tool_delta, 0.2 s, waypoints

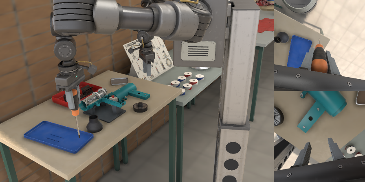R 27 664 1586, 0 100 0, -32 0 95, 45. L -247 518 979, 1 100 1, -37 1 -93, 29. Base. Camera 791, -2 44 90, 100 4 0

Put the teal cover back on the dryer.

R500500500 L500500500500500500471 B500500440
